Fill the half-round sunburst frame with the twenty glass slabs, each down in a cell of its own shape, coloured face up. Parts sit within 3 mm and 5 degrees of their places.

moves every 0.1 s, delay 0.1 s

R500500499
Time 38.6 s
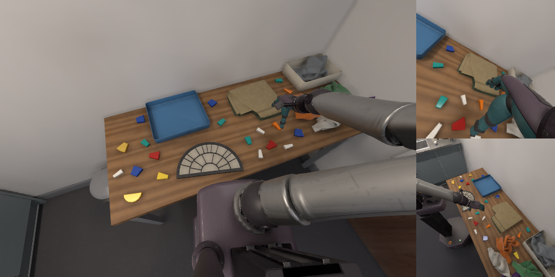C560 R577642361500600500493500600096t515488623i521606624m504606625r487607622l472604602e581536264

Rm500498500
Ri498500500m500481499r500489501l500498501
Ri496500500m500456485r500458494l502476507
Ri495500500m502445462r502437467l506446496
Rm502459456r503449447l507439468
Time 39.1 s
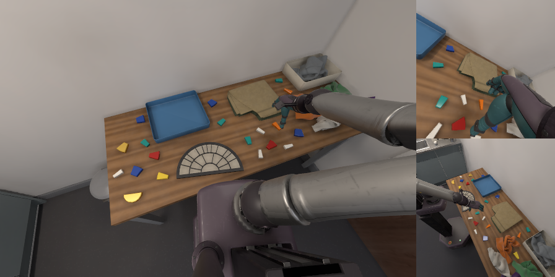C560 R577642361500600500493500600086t515488623i518605624m504572617r487577620l473589608e581536264

R499499500i498500500m502482469r502477457l505461455
Rl501489465
Rm500499494r500500496l500500486
Rt500501500i500499500m500500495r500501495l500501493
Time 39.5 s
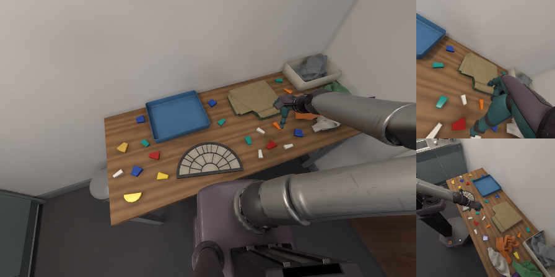C560 R577642361500600500493500600071t515488623i516605624m506543578r490540571l478538564e581536264

R497501502500501500500t500512501i500489501
R493504506500503500500t500514501i500488501
R486509512500505500500t500515501i500485501
R479513518500507500500t500513500i500486500
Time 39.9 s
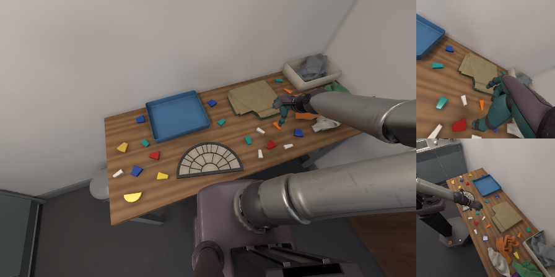C560 R576643362500600500495500600054t515500624i516594625m506543574r490540566l478539559e580536266

R475515522500508500500t500503500i500497500
R474515523500509500500t500507500i500494500m500500499r500500499
R475515523501509500500m500500501r500499500
R475514523501509499500t500504500m500500501r500499500
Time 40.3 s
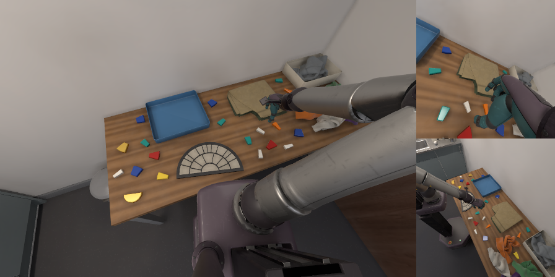C560 R569648369499600499503501600040t515509624i516584625m506543574r490540566l478539559e572533279

R476514522501509499500t500499500i500499500r500500501
R475513523501509499500t500505500i500494500m500500499r500501499
R475514522501509499500t500502500i500499500m500500499r500501500
R474515523500509500500t500504500i500495500r500500499
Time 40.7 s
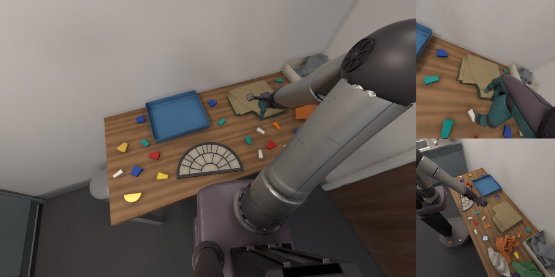C560 R561653376499600500513501599033t515513625i516579626m506543574r490540566l478539559e557531293

R472516526500510499500t500499500i500502500r500500501
R469518529500511499500m500500501
R463522533501513499500t500499500i499503500
R459524537501514499500
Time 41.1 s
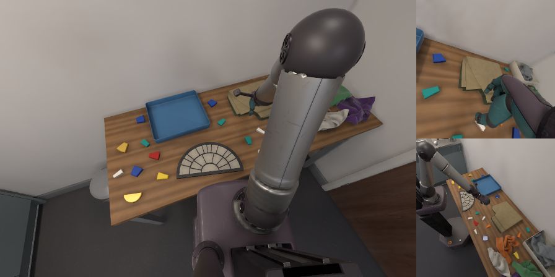C560 R553659384499600499524501597033t515513625i516579626m506543574r490540567l478539559e540534306

R453527543501516499500
R446530549501518499500r500500499
R441531554501520499500e402565526
R436530557501522499500
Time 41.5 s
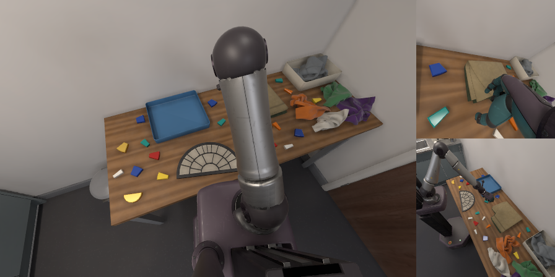C560 R539668398499600499542501591033t515513625i515580626m506543575r490540566l478539559e514545318

R435527558501522499500
R435525558501522499500
R441526552501520500500
R450530543501517500500
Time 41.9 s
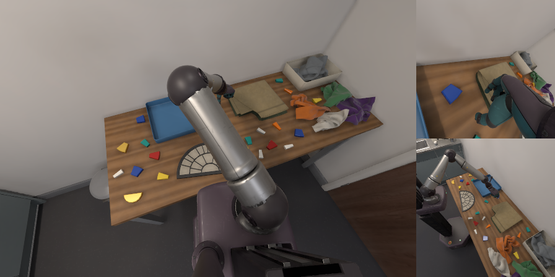C560 R519676417500600500562500578033t515513625i515580626m506543575r490540566l478539559e488568324

R464531530500512500500
R478529518500508500500
R489522509
hold
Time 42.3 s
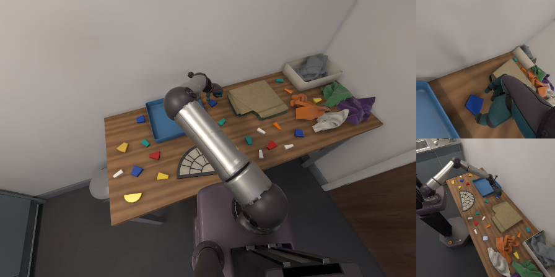C560 R508686427500600500572500569033t515513625i515580626m506543575r490540566l478539559e481588328

hold
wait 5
R502498499
hold
hold
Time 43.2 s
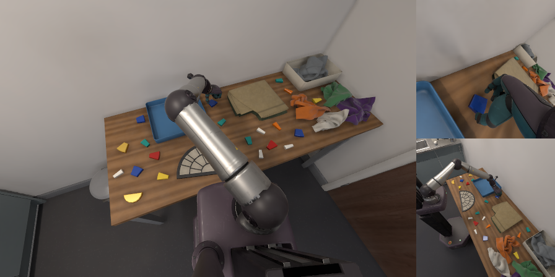C560 R507688427500600500573500569033t515513625i515580626m506543575r490540566l478539559e481592330

hold
R501500499
R501505498
R501510498
R501514498
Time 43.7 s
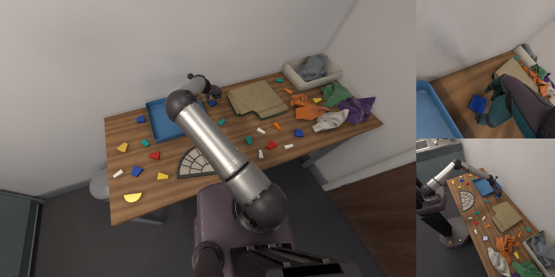C560 R507689427500600500573500569033t515513625i515580626m506543575r490540566l478539559e481592330

R501515499t500501500i500499500
R502513499t500506500i501494500m500500499
R501509499t500505500i500495500
Rt500505500i500494500
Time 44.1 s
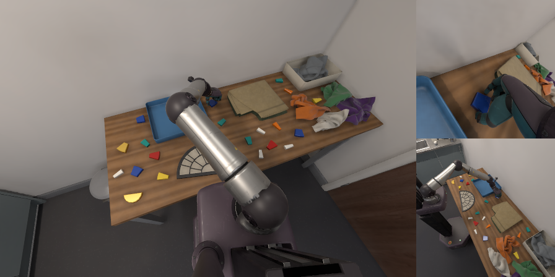C560 R508693427500600500573500569029t515516625i515577626m506543574r490540566l478539559e481595330

Rt500504500i500495500
Rt500499500i500494500m500500501
R501500499t500503499i500496499
Rt500509498i501491498m500500498r500500498l501501498
Rt501516497i502487497m500500497r500500497
Ri502487497m500500497r500500497l501501497
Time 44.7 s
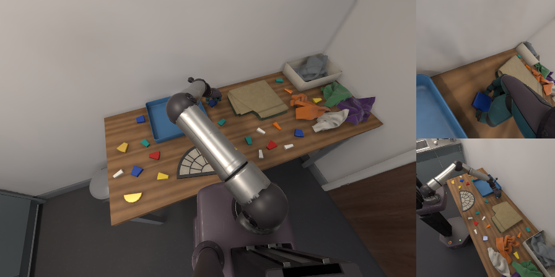C560 R507694427500600500573500569025t515518624i515573625m506543574r490540565l478539559e481596330

Ri501486497m500500497r500500497
R501498499m500500497r500500497l500500498
R501496499m500500497r500500497l500500498
R501489498m500500497r500500497l500500498
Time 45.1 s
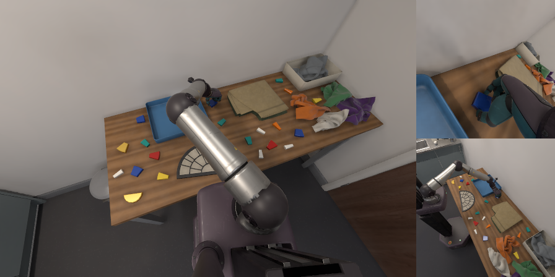C560 R507694427500600500573500569024t515519624i515572625m506543569r490540562l479540556e481596330

R501481496500498500500
R503471487501492500500m500500497r500501497l500501498
R505464474501484500500
R508465456501473500500m500500497l500501498
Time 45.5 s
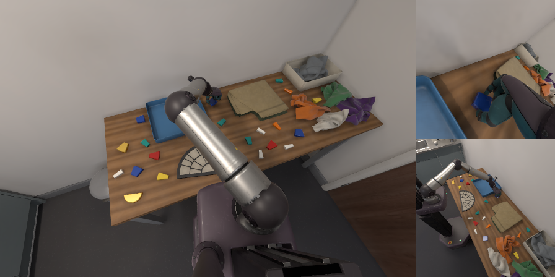C560 R508690426500600500571500570024t515519624i515572625m506543566r490540559l478540553e481592329

R509471441501463500500
R510482430501456500500m500501498r500501499l500501499
R510490425501453501500
R508495423501451501500
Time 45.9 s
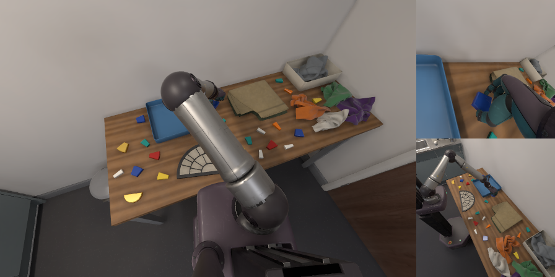C560 R511680411500600501544499590024t515519624i515572625m506544563r490541557l478541551e487568322

R507496424502451502500m500501500r499501499e591448501
R506496425502451502500e589461501
R506497425501451503500e584472500
R507498426500452503500
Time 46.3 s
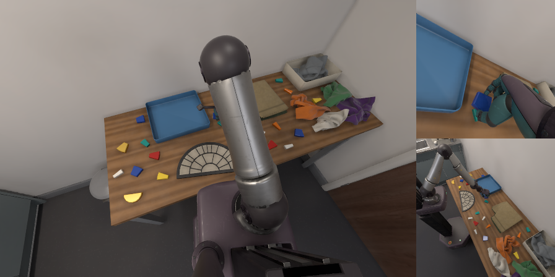C560 R513680388499600502493498600025t515519624i515572625m506545563r490542556l478542551e511549322

R508499427500453503500
R508503427500454503500
R509508429499455503500
R509515435498459503500
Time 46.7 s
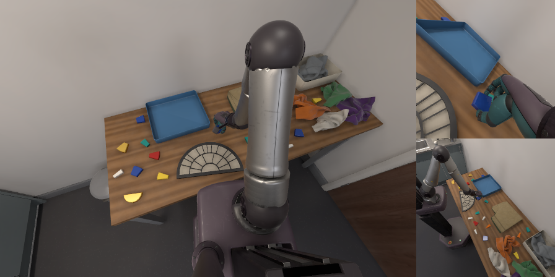C560 R515679366497600502445496583025t515519624i515572625m506545563r490543556l478542551e532544321

R508520444498464503500
R507521458498473502500
R506518471499481501500
R504512483
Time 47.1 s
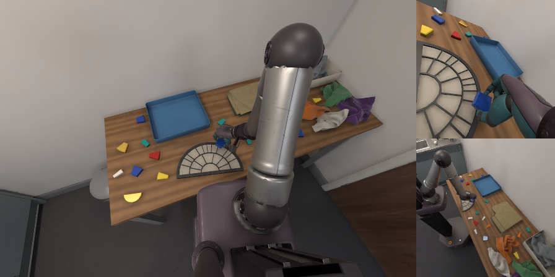C560 R516684347494600500416495555025t515519624i515572625m506545563r490543556l478542551e541547324

R503507491
hold
hold
hold
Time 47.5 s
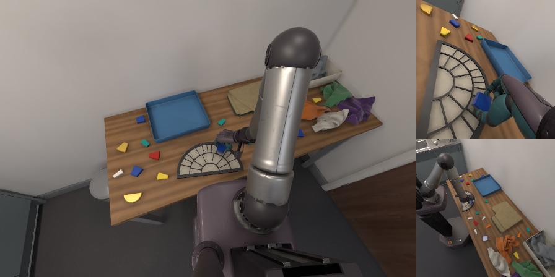C560 R517687343494600499412495547025t515519624i515572625m506545563r489543556l478542551e543550327

hold
hold
hold
R500500499
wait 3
R500504499500499500500
R500508499
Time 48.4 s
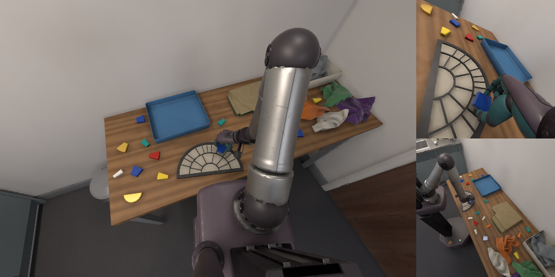C560 R517688343494600498412495547025t515519624i515572625m506545563r490543556l478542551e543550327

R500510499
R500509499500499500500
R502507499
R503504500t499515497i502486497r500501500
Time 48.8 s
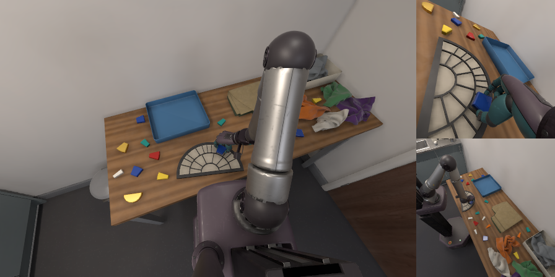C560 R517691343494600498411495546025t515519624i515572625m506545563r489543556l478542551e543553330

R503503500501500497500
R501503499502500493500
R499502498
R499502499t500511498i501489498
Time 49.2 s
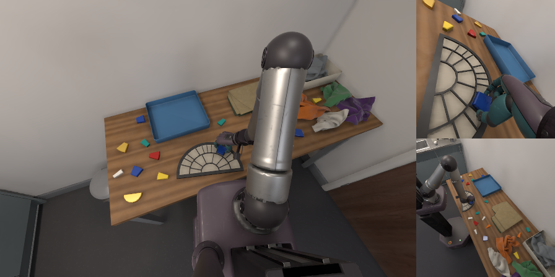C560 R518692343498600499411498546024t515519624i515572625m506545563r490543556l478542551e542554330

R500500499t500504500i500496500
Rt500499500i500501500
Rt500497500i500503500
Rt500495500i500505500
